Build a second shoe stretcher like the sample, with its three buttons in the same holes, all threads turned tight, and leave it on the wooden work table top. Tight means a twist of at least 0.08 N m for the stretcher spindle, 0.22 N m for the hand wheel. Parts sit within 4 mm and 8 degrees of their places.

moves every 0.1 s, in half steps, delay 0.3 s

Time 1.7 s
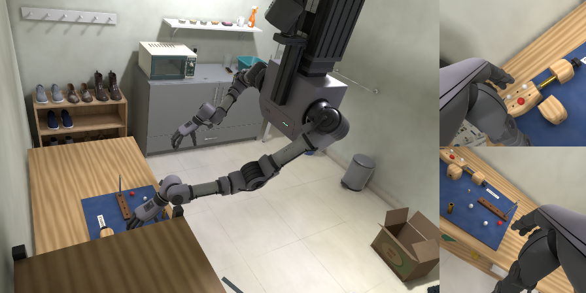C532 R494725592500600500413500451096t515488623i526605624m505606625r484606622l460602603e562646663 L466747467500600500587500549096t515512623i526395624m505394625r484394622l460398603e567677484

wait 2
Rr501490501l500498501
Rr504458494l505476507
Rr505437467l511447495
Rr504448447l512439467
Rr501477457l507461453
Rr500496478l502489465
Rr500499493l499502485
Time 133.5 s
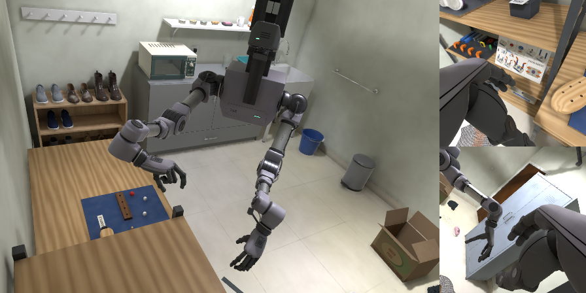C532 R491680456545587480589455506054t515512625i524581626m505581626r489540566l473538560e479659533 L569748446461590518511485598096t515509624i526398626m505398626r484398622l461403606e600710542

L612534510503480465500
L610534509503480465500
L610534509502480467500
L614536510501478465500
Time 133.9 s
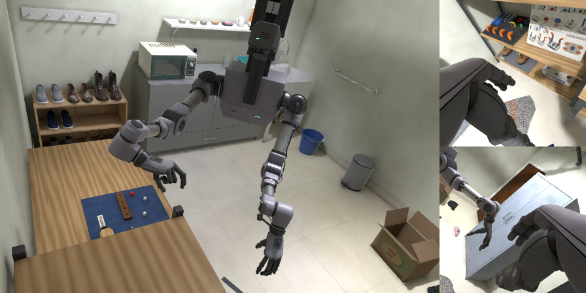C532 R491680456545587480589455506054t515512625i524581626m505581626r489540566l473538560e479659533 L594756449483597515491483598096t515509624i525399626m505397626r484396622l461400604e606714546

L610536509501480465500
L604532508502480467500
R500500500 L591528506502482471500
L568522505502488477500
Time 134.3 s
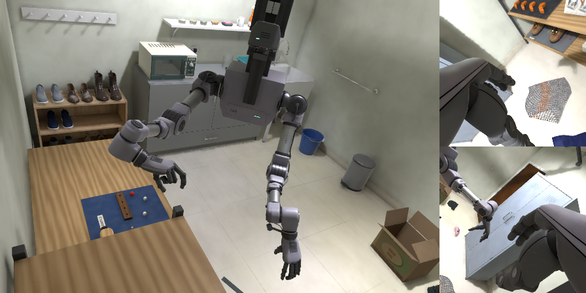C532 R491680456545587480589455506054t515512625i524581626m505581626r489540566l473538560e479659533 L620764451505599516471487595096t515509624i525399626m505397626r484396622l461400604e614716548

L537512503500494488500
hold
hold
hold
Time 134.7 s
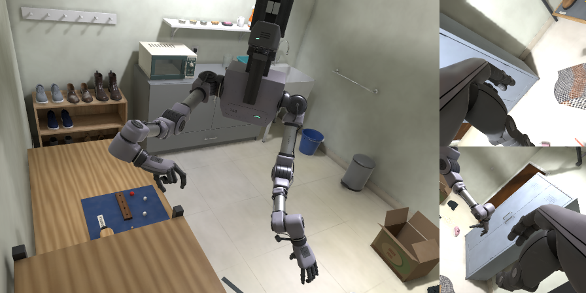C532 R491680456545587480589455506054t515512625i524581626m505581626r489540566l473538560e479659533 L638769452522596518458492591096t515509624i525399626m505397626r484396622l461400604e619716547

L500500500 B497497500
B488490500
B480482500
L495504507502500500500 B478481500
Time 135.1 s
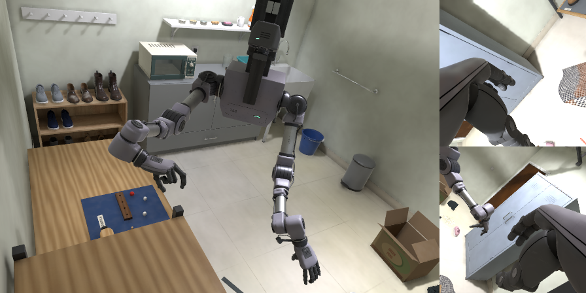C532 R491680456545587480589455506054t515512625i524581626m505581626r489540566l473538560e478659534 L638769452522596518458493591096t515509624i525399626m505397626r484396622l461400604e618716547

B486488500
L503496495 B498493495
B507488484
B513477470
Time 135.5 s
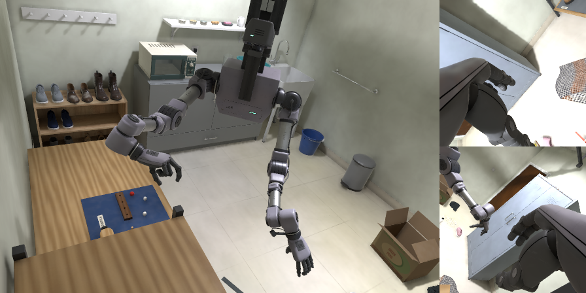C532 R485680466545587480589456506054t515512625i524581626m505581626r489540566l473538560e473659543 L632770463522596519458492590096t515509624i525399626m505397626r484396622l461400604e613716556

B518464456
B522454444
B524449437
B525445433
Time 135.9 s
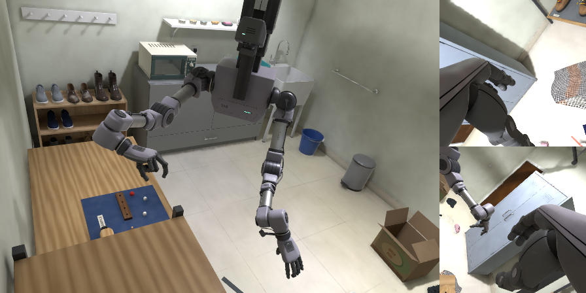C532 R463680470543587476590455498054t515512625i524581626m505581626r489540566l473538560e456659548 L609769454524596517466492594096t515509624i525399626m505397626r484396622l461400604e597716549

B524444433
B524446435
L499502503 B522452441
B518461452
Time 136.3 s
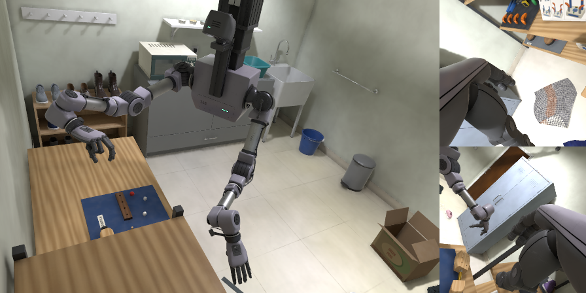C532 R409680487537587468587455481054t515512625i524581626m505581626r489540566l473538560e419659565 L550769442527596512485492599096t515509624i525399626m505397626r484396622l461400604e557716539

B513472465
B508485480
hold
hold
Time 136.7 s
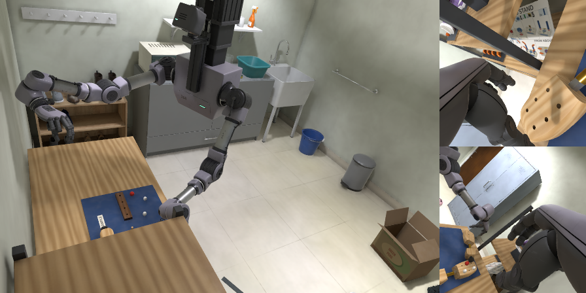C532 R371680508532587463584456468054t515512625i524581626m505581626r489540566l473538560e393659583 L503770443528596508500492600096t515509624i525399626m505397626r484396622l461400604e526716536

hold
hold
hold
hold
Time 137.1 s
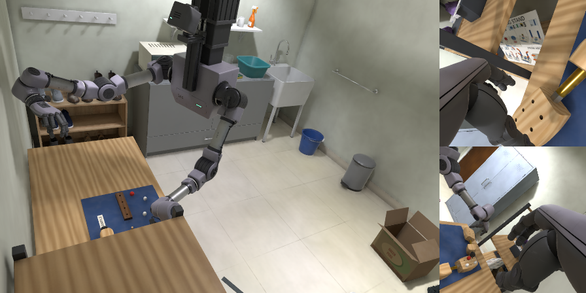C532 R370680510532587463583455467054t515512625i524581626m505581626r489540566l473538560e392659585 L501769443528596507501492600096t515509624i525399626m505397626r484396622l461400604e524716536

hold
L498522501
L498546501
L500564503
L498568504
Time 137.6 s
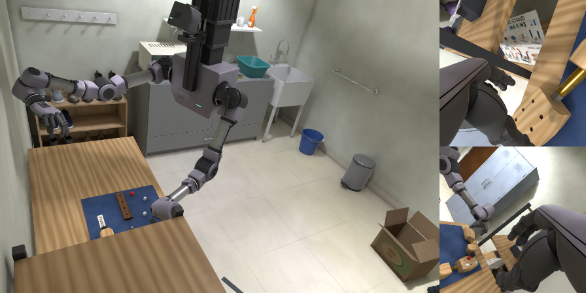C532 R369680510532587463583455467054t515512625i524581626m505581626r489540566l473538560e392659585 L501770442528596507501492600096t515509624i525399626m505397626r484396622l461400604e523716536

L498560504
L498548504
L498524501
L500508500
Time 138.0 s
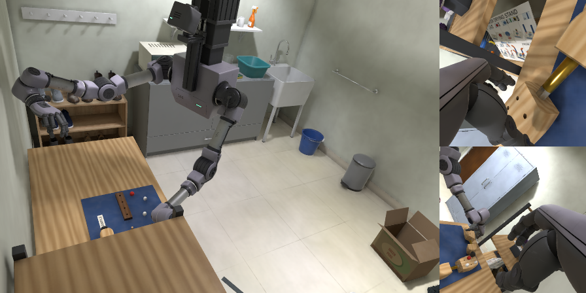C532 R369680510532587463583455467054t515512625i524581626m505581626r489540566l473538560e392659585 L500784443528596507501492600096t515509624i525399626m505397626r484396622l461400604e521714534

hold
hold
L500500500
hold
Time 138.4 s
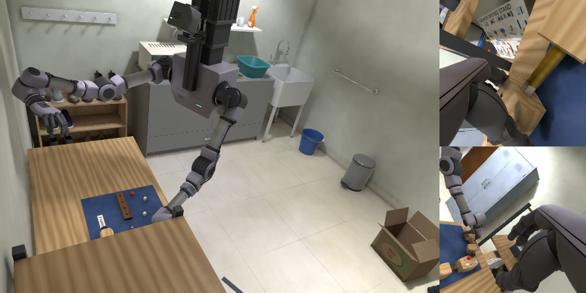C532 R369680510532587463583455467054t515512625i524581626m505581626r489540566l473538560e392659585 L500788443528596507501492600096t515509624i525399626m505397626r484396622l461400604e520714534

Lt500494501i500501500m500503500r500503500l500502501
Lt500493501i500502500m500504500r500504500l501503501
Li500501499m500504499r500504500
Lt500496500i501495499m500504500r500504500l500501501
Lt500497500m500505500r500504500
Lt500497499m500506500r500505500l501503502
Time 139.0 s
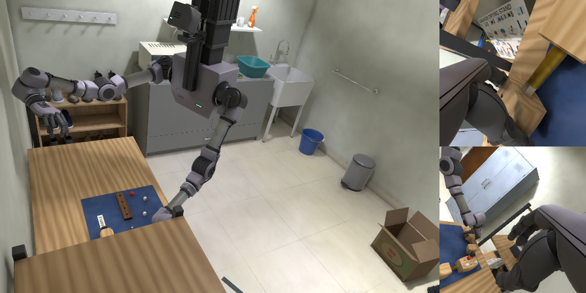C532 R369680510532587463583455467054t515512625i524581626m505581626r489540566l473538560e392659585 L500788443528596507501492600086t515503625i525403627m505401625r484400622l461403605e520714534

Lt500497500m500505500r500505500l500501500
Lt500496500m500505500r500505500l500502501
Lt500493501i500501500m500502500r500501500l501503501
L500500500500498500500t501479500i500508502m500505500r500502500
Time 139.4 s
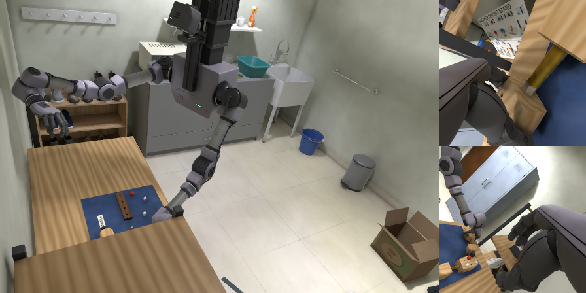C532 R369680510532587463583455467054t515512625i524581626m505581626r489540566l473538560e392659585 L500788443528596507501492600082t515500624i525399626m505406625r485405622l462404607e520714534

Lt502466498i499514503m500508500r500504500
Lt502464496i499513502m500510499r500506500
Lm500512499
Lr500507501
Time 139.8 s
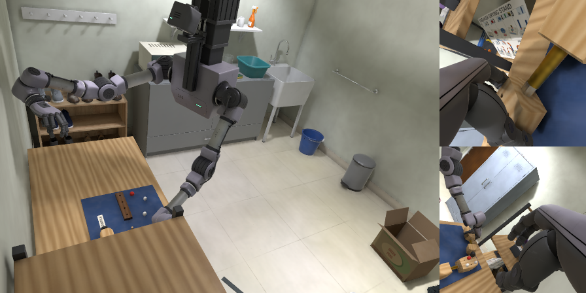C532 R369680510532587463583455467054t515512625i524581626m505581626r489540566l473538560e392659585 L500788443528596507501492600077t515497625i525404627m505406625r485405621l462408608e520713533

Li500509501
Li500509501m500513499
hold
hold
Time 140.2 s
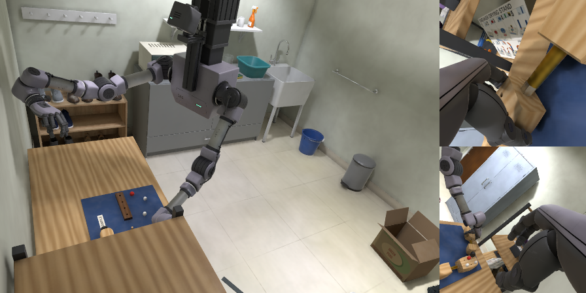C532 R369680510532587463583455467054t515512625i524581626m505581626r489540566l473538560e392659585 L500788443528596507501492600074t515495625i525406627m505406625r485404621l462408608e520713533

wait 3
L502500499
hold
hold
Lt503467495l501506502
Ll503512503
Ll503512503
Ll503512502
Lt503467496l503512501
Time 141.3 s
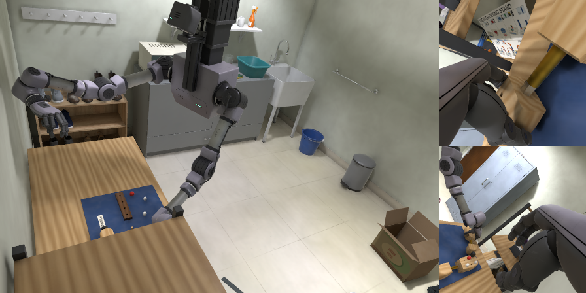C532 R369680510532587463583455467054t515512625i524581626m505581626r489540566l473538560e392659585 L500788443528596507501492600074t515495625i525406627m505406625r485404621l463411609e520713533

Ll502512500
Ll502509500
Lt502467496l501507499
hold
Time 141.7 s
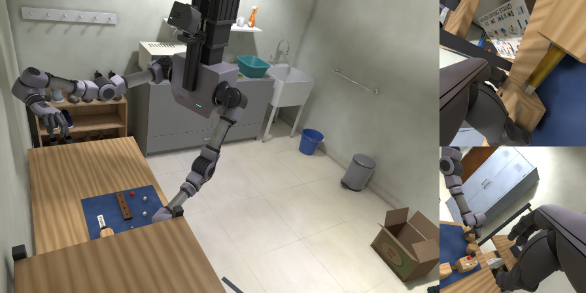C532 R369680510532587463583455467054t515512625i524581626m505581626r489540566l473538560e392659585 L500788443528596507501492600074t515495625i525406627m505406625r485404621l467427611e520713533

hold
L503496500499500506500
L506490501501500512500
L510482500500498517500
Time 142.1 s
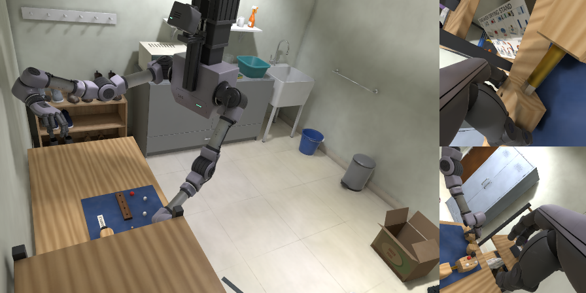C532 R369680510532587463583455467054t515512625i524581626m505581626r489540566l473538560e392659585 L500788443528596507501492600074t516495625i525406627m505406625r485405622l468435610e520713533

L512474496498498524500l501505499
L518470497499500528500l501506498
L519466498500500533500r500504500
L522464499499500536500i499510501m500514499r500502500l501505498
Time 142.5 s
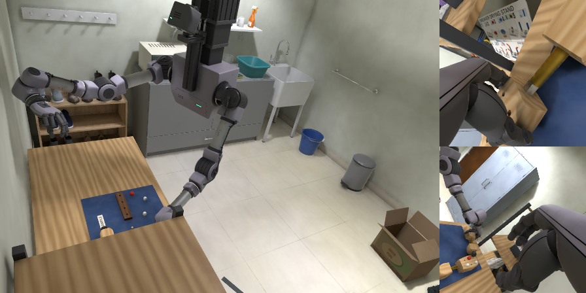C532 R369680510532587463583455467054t515512625i524581626m505581626r489540566l473538560e392659585 L502786443517598507501492600073t516494625i525406627m505405625r485407622l468436610e527717536

L525466496499500536500r500501500
L529468498501500534500t500472496i499512501r500504501l500499501
L529468498500500533500
L530470500500498533500l499496501
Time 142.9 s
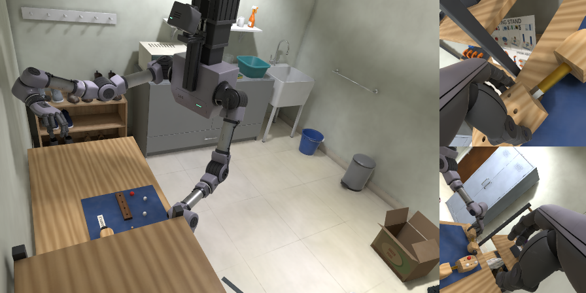C532 R369680510532587463583455467054t515512625i524581626m505581626r489540566l473538560e392659585 L505779443491599507504493600068t516490625i525407627m505407625r485406622l470443608e542720540

L530464503500498533500
L523460500500500523500l500499500
L509476498
hold
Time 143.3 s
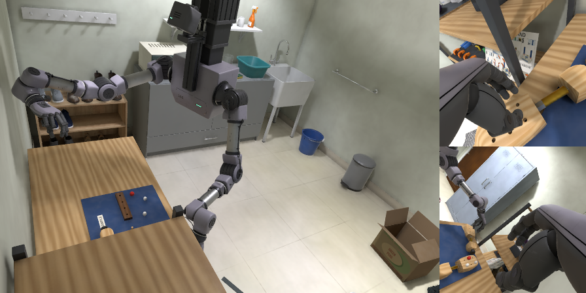C532 R369680510532587463583455467054t515512625i524581626m505581626r489540566l473538560e392659585 L511771443467594506505495600030t516463621i524417628m505419624r485411623l469439609e559719541

L498502501501500502500
hold
hold
L500500500
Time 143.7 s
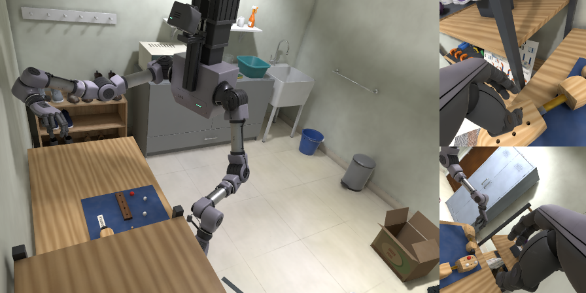C532 R369680510532587463583455467054t515512625i524581626m505581626r489540566l473538560e392659585 L511768443463593507505495600030t516463621i524417628m505419624r485411623l469439609e563718540

L492500499t499526503i500499497m500499501r501507499l496480501
L468502497501498494500t499529503i500497497m500495501r500504499l495476501
L441504494499496488500t499528502i501493498m500492501r500499499l495476499
L414504492498494484500t499517500i501492499m500491500r499493500l497486498
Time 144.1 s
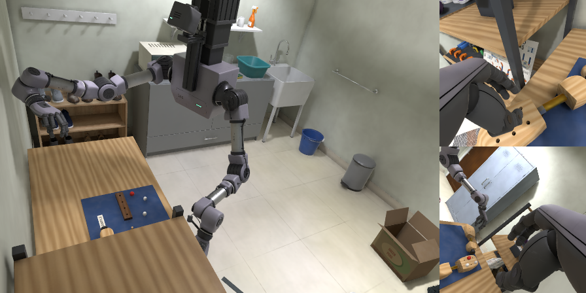C532 R370680510532587463583455467054t515512625i524581626m505581626r489540566l473538560e392659585 L511768443463593507505495600034t516467622i524418628m505419624r486412623l468435610e562718540

L404506492500494483500
L398506491498494481500t500504500
L406504491498494481500i500499500
L425502494499496486500
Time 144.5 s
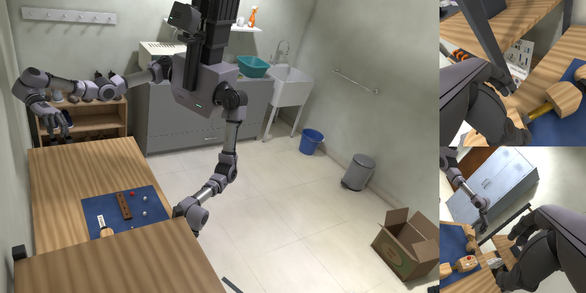C532 R369680510532587463583455467054t515512625i524581626m505581626r489540566l473538560e392659585 L495769442472596505501495600072t515496624i524410625m505410625r485409622l463410609e541720539

L446502495500498490500
L476502498499498496500
hold
hold
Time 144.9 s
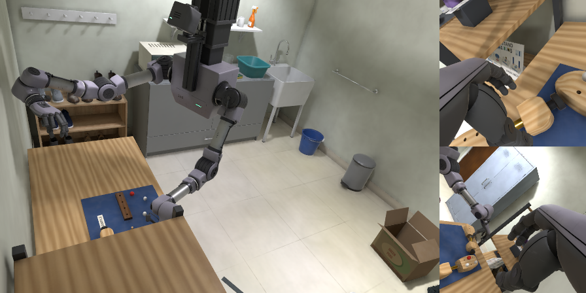C532 R369680510532587463583456467054t515512625i524581626m505581626r489540566l473538560e392659585 L478770440483598504497495600074t515498624i525409625m505409625r485409622l463411609e522715536

hold
hold
Lt500502500i500497500m500498500r500503499
Lt500507500i501494501m500494501r502523494l502510502
Lt500512500i501488500m500489501r503542477l507535496
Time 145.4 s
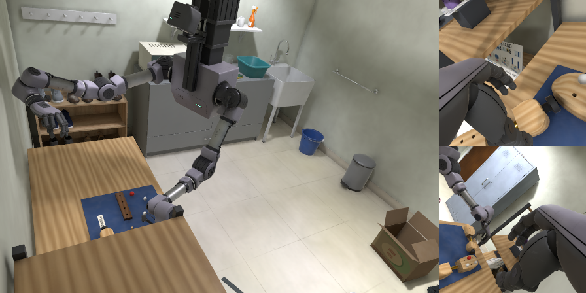C532 R369680510532587463583455467054t515512625i524581626m505581626r489540566l473538560e392659585 L478770440484599504496496600074t515498624i525409625m505409625r485409622l463411609e521715536

Lt500512499i501489499m500488500r503545455l510552472
Lm500491499r501528453l507539449
Lr500510472l502514458
Ll499499478
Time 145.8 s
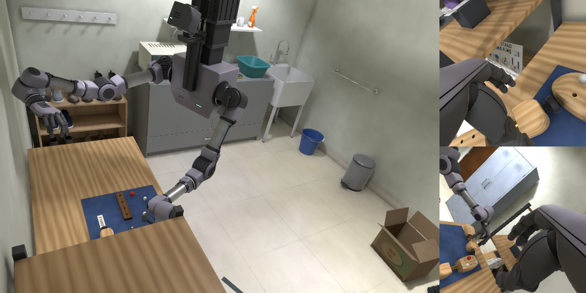C532 R369680510532587463583455467054t515512625i524581626m505581626r489540566l473538560e392659585 L478770440484599504496496600096t515509624i526397625m505398626r489451598l471448605e521715536

Lr500500495l500498494
L498510501t500494501i500502501m500503500r500499496
L498540501497500500500t500490501i499506501m500507500
L496566501494498499500t500492501i499509501m500510500
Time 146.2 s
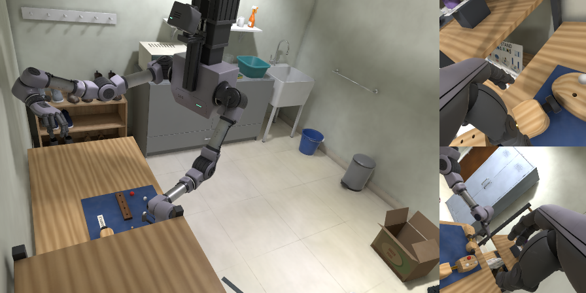C532 R369680510532587463583455467054t515512625i524581626m505581626r489540566l473538560e392659585 L478770440484599504496496600096t515512623i526395624m505394625r489461569l473463561e521715536

L494574502494498499500t500494500i499510500m500510500
L493560500494500499500t500495500i500504500m500505500
L497534500i500504500m500505500
Lt500495500i500501500l500500499
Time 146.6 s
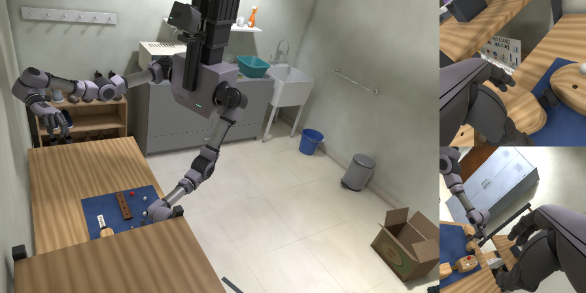C532 R369680510532587463583455467054t515512625i524581626m505581626r489540566l473538560e392659585 L477782440484599501495499600083t515502624i525405626m505404625r489460566l473462560e518714535

Lt500499500i500499500m500501500
Li500501500m500501500
Lt500497500m500503500
Lt500494500i500504500m500505500
Li500504500m500505500
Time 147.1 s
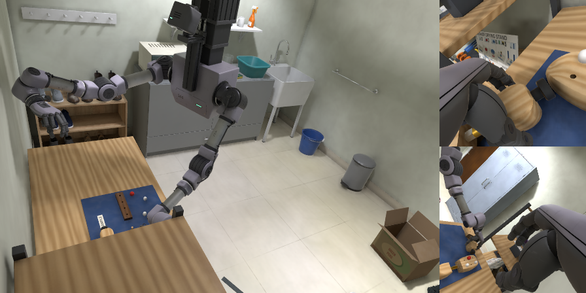C532 R369680510532587463583455467054t515512625i524581626m505581626r489540566l473538560e392659585 L477787440484599499496500600075t515498624i525407626m505408625r489460566l473462559e517713534

Lt500495500i500504500m500505500
Lt500495500i500504500m500505500
Lt500495500i500504500m500505500
Lt500496500i500504500m500505500
Lt500496500i500504500m500505500
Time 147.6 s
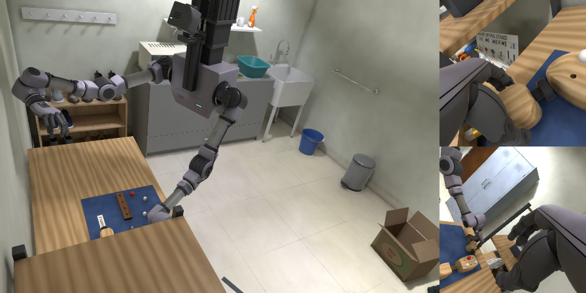C532 R369680510532587463583455467054t515512625i524581626m505581626r489540566l473538560e392659585 L477787440484599499496500600063t515491624i524412626m505414625r489460566l473462559e517713534

Lt500496500i500504500m500500501
Lt500501500i500504500m500499500
Lt500499500i500500499m500501500
Lt501486498i500506499m500508498r500500498l500500499
Lt502472495i499513499m500514497r500500497l500500497
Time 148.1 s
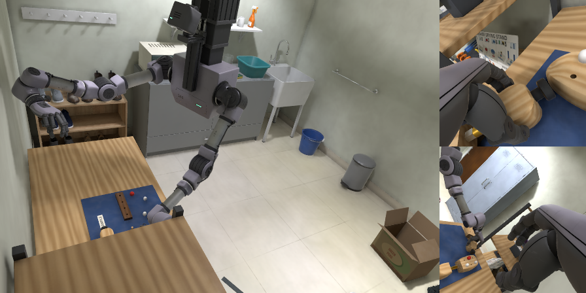C532 R369680510532587463583455467054t515512625i524581626m505581626r489540566l473538560e392659585 L477787440484599499496500600055t515487624i524417625m505418626r489460566l473462559e517713534

Lt503465491i499517498m500517495r500500497
Lr500500497
Lt503465490i499518497m500519495r500500497l500500498
Lr500500497l500500498
Lr500500497l500500498
Lr500499497l500499498
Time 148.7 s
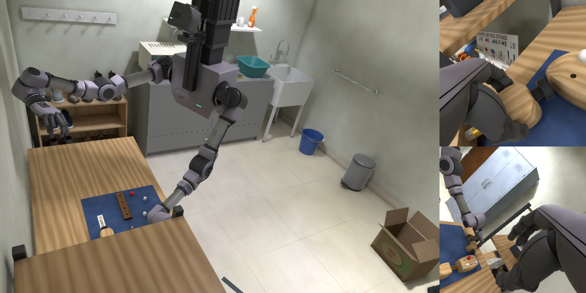C532 R369680510532587463583455467054t515512625i524581626m505581626r489540566l473538560e392659585 L477787440484599499496500600050t515484624i524419625m505420625r489460562l473462556e517713534

hold
Lr500499498l500499498
hold
Lr500499498l500499498
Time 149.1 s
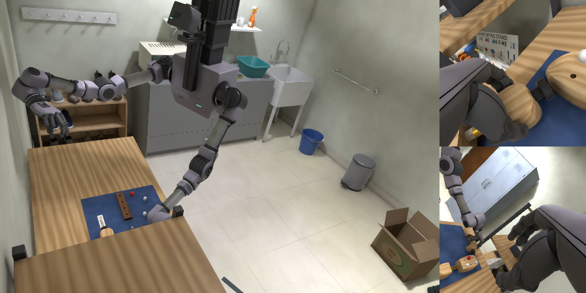C532 R369680510532587463583455467054t515512625i524581626m505581626r489540566l473538560e392659585 L477787440484599499496500600050t515484624i524419625m505420625r488459558l473461553e517713534

hold
L497498500
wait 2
L502490499499500506500
L506478501498500511500
L512464499498500517500
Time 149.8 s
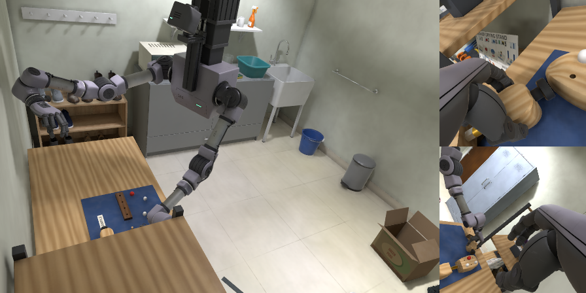C532 R369680510532587463583455467054t515512625i524581626m505581626r489540566l473538560e392659585 L476787440484599499496500600050t514484624i524419625m505420625r488458556l472461551e517713534

L517454500498500521500
L521446502498500524500
L526442508499502528500
L530442517498508531500
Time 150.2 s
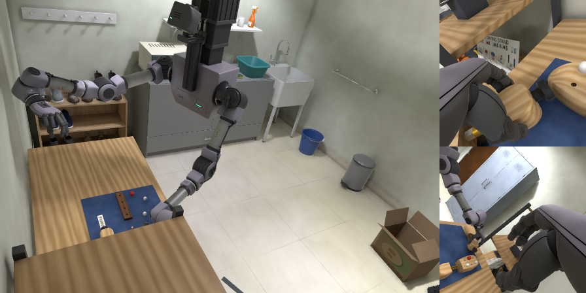C532 R369680510532587463583455467054t515512625i524581626m505581626r489540566l473538560e392659585 L478780440473596498496501600050t514484624i524419625m505420625r488458556l472461551e524717538

L531440524498514531500
L532442529498514531500t505466491r500499500l500499500
L532446526500514533500
L535448524502516533500
